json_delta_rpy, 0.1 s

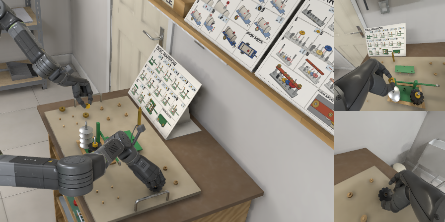R 634 -288 76, 38 18 -91, 42 -91 0, 34, tips 15 13 125, 15 81 126, 6 43 74, -10 40 66, -22 39 59. L 485 46 240, 20 -37 -91, -89 -46 0, 5, tips 15 -34 124, 15 -62 125, 7 -45 62, -10 -43 56, -22 -41 51. Base. Camera 64 -1255 1157, 43 70 -56, 88 -46 9

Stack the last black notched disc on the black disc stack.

{"right": {"position": {"x": 0.4, "y": 0.3, "z": -0.2}}, "left": {"position": {"x": -1.5, "y": 2.4, "z": -10.2}, "rotation": {"roll": -0.1, "pitch": 0.0, "yaw": 2.8}, "grip": 0.00}}
